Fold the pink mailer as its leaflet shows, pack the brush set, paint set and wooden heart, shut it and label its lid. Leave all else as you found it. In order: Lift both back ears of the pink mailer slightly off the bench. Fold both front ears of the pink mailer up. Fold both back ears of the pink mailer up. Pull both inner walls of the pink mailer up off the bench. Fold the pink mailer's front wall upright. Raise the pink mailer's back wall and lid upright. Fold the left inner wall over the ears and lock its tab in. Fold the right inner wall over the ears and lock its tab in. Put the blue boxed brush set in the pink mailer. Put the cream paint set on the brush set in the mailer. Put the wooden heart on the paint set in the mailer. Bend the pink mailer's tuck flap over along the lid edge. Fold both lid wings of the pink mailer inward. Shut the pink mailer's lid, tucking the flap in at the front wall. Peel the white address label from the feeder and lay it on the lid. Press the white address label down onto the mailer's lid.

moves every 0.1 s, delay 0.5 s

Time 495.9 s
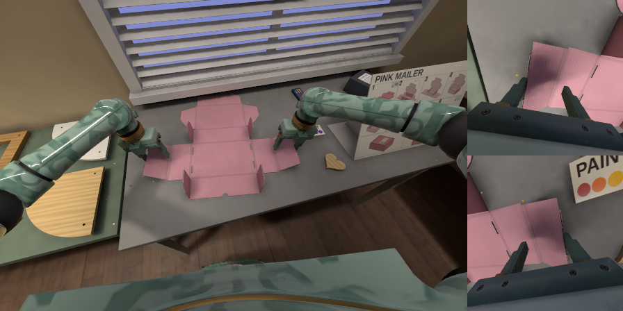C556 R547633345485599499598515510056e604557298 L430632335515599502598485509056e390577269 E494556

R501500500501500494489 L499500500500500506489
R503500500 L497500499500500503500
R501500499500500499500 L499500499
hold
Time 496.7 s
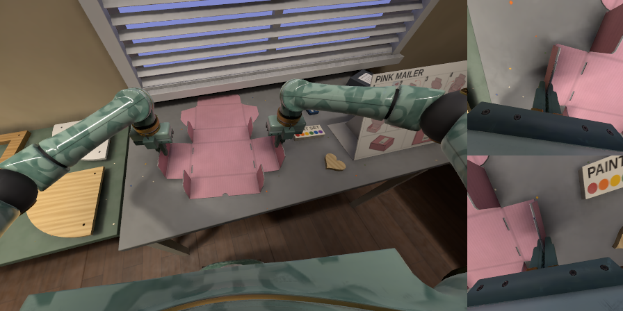C556 R540629345500600500599500510003e596553304 L438628336499600501600501509002e396573277 E494556

hold
hold
R502500499
hold
hold
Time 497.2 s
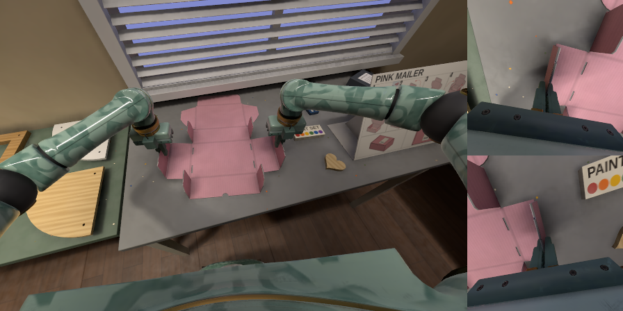C556 R540629345500600500599500510002e596553304 L437628336499600501600501509002e396573276 E494556

hold
R500493497 L501493497
R498486493 L503486493
R494478484 L509480485
R489474475 L515476478
R482472469e504481501 L522475472
R476474465e498481504 L528475470
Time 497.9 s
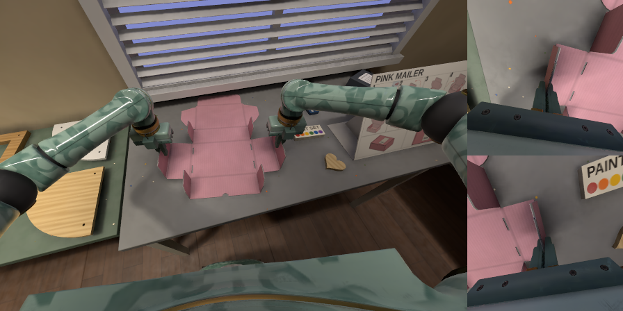C556 R541629344500600500599500510002e597553303 L438628336500600501600500509002e396573276 E494556

R471478463 L534480469
R469483463 L538484469
R468491466 L538490472
R469497470 L536496476e516501512
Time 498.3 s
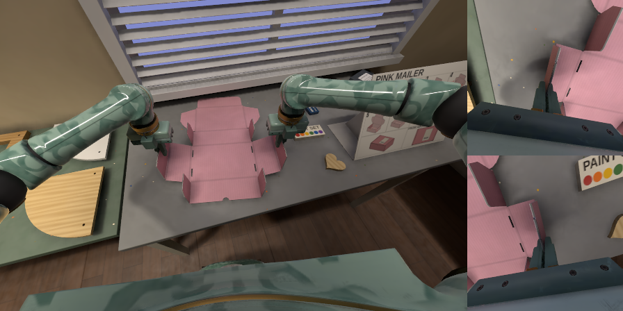C556 R539621339501600501599499510002e599548303 L441621330498600501600502510002e393570276 E494556

R477499478 L527500483e513505507
R489500487 L514502488
R507500494 L495503492
R524501499 L477504494
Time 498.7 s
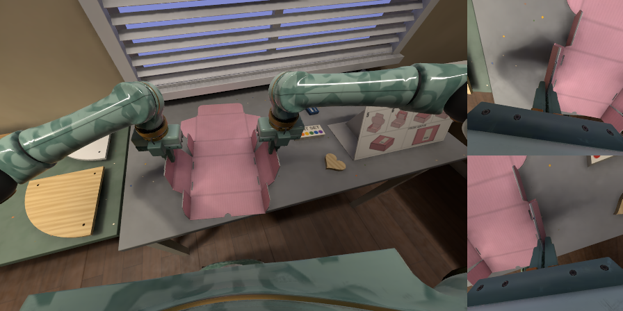C556 R528612325502600501600498510003e596541306 L453612318498600501599502510002e393565279 E494556

R534505502 L467508495
R535509503500500500525 L465510496500500500525
R524511502 L477507498
R510509500 L491503500
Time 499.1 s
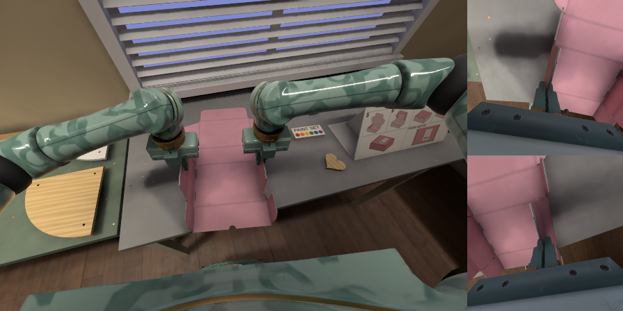C556 R519611315501600501600499510002e589540309 L464611311498600501600502509002e398565283 E494556

hold
hold
L500499499
R502496500500500500506 L499495500500500500506
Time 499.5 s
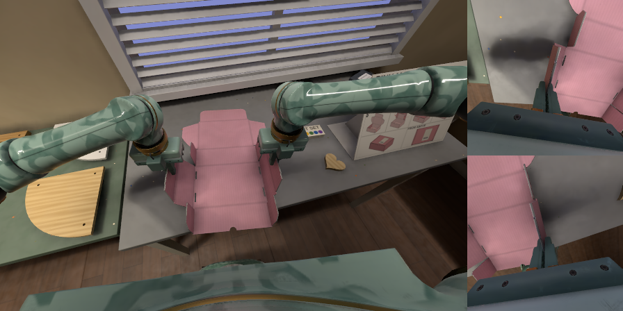C556 R531612316500600501599500511004e601541303 L452614309499600501600501509002e389566275 E494556

R509477501 L491475499e492486499
R512460501501499500500 L487457496501501500500
R490470501503493502500 L505469487501507501500
R462491502504486505503 L528493478501517502500
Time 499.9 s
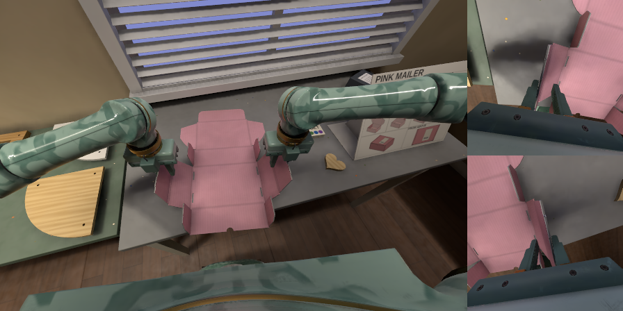C556 R533614316500600500599500510028e602542302 L450615309499600501600501509027e387566273 E494556

R446506504507475510500 L542508475501531503500
R442509504511465514505 L544510475502541504515e533518522
R444514501514460516500 L544509474503546504500e537521520
R445519500514459517505 L544509473503548504524e540520518
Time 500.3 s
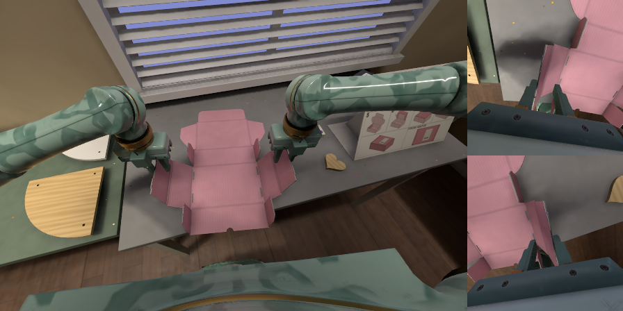C556 R536606316500600501599500511034e606537300 L447606308499600501600501509033e384560273 E494556

R446524501514459517500 L544511474503548504500e543521515
R449527501514459517504 L542515476503547504513e542525509
R455533499514459517500 L535526479503548504500e534530499
R462538498514460517505 L526536484503545504513e523540484
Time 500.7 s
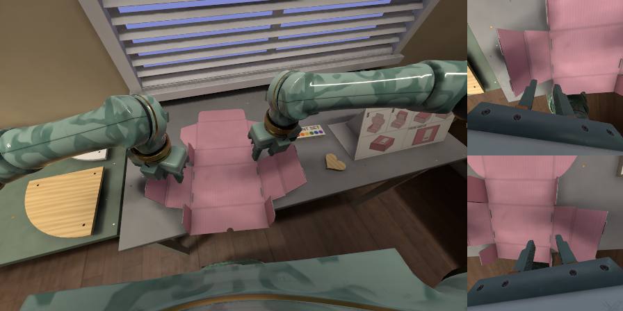C556 R517605317486599508590509543042e597542305 L461606299496600504595505469038e394562281 E494556

R474545498512464516500 L517545489502530502500e512548470
R486548498511470513500 L509548493501514501500e504547462
R495540498507482508500 L503541496
R499527499 L500530498
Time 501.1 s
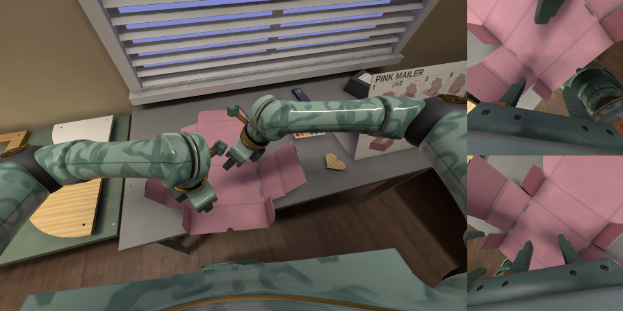C556 R495615318458590509547513587051e590559305 L479611289495599512553513416075e411571287 E494556

R500518500 L499519500
R500514500 L499511500
R501510499
hold
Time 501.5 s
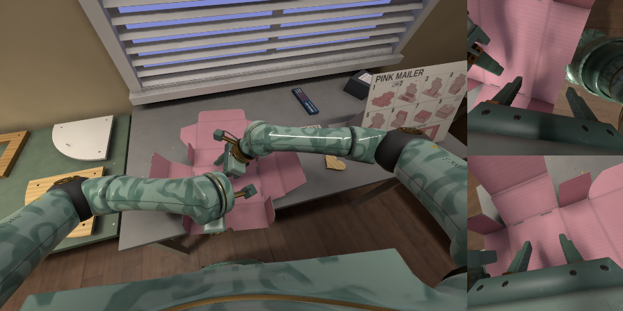C556 R483632316438579495495502600056e586574300 L488628283498599516509516402088e419589277 E494556

hold
hold
hold
hold
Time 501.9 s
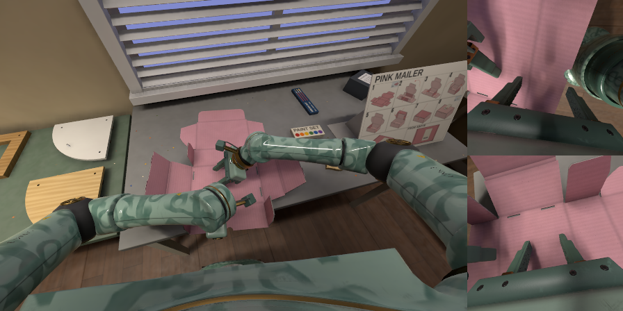C556 R482640317436576493489500599056e584579298 L488637283498599517509517402088e418595271 E494556

L499500502
L499501502
hold
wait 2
L503500501
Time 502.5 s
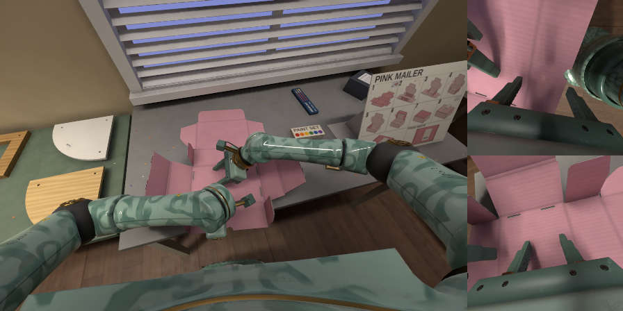C556 R483640317435576493489500599056e584579298 L488637283498599517509517402088e418595271 E494556

L506501501500500499500
L505508501
L501514501
L499511504
L499503507
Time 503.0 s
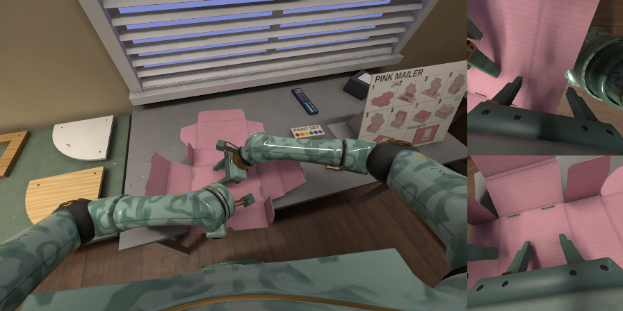C556 R483640317435576493489500599056e584579298 L488638284498599517509517402088e418595271 E494556

L500495506501500500500
L500489504502500500500
L500482505504500500500
R501510499 L499477507505500500500e502494509
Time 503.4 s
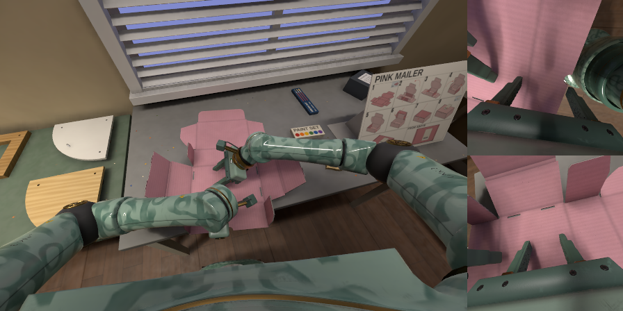C556 R483640317435576493489500599056e584579298 L489641284498599517509517402088e419597269 E494556

L499474510506500500500e503491512
L499474513505500500488e502488514
L499478517502500500500e501487514
L499486518497499500465
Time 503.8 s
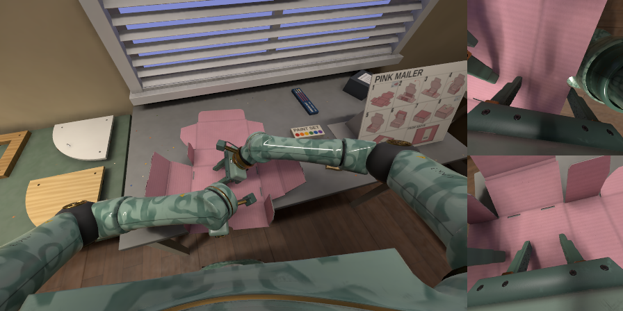C556 R483640317435576493489500599056e584579298 L489640285498598517509517402089e419596270 E494556

L498497518492499499500
L498506516489500499475
L498514512487500499500
L499518508487500499486
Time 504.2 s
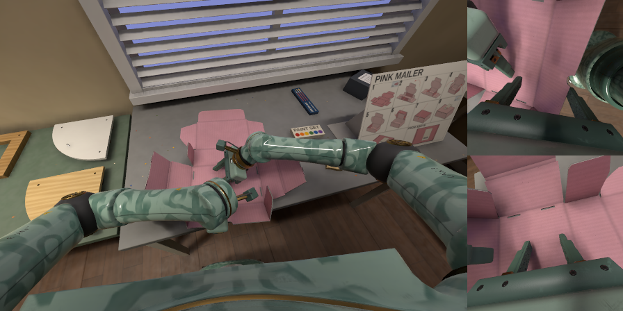C556 R483640317435576493489500599056e584579298 L489630288498597523508523403087e419592275 E494556

L499516504492500499500
L499513501497500500483
L499508498
L499506498
